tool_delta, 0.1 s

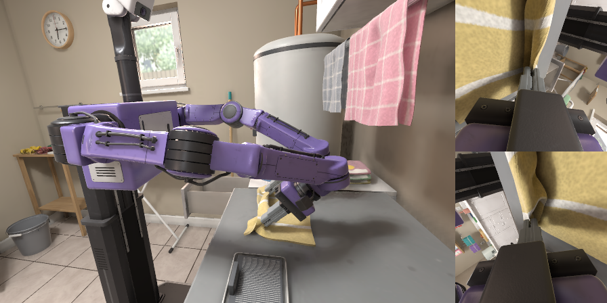R 87 331 504, -72 68 17, 66 74 -16, 2. L 131 331 691, -72 67 17, -66 -74 16, 5. Base. Camera 1222, -2 25 97, 100 6 0

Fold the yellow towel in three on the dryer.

R500503508501500500498 L499497508499500500502 B500500500
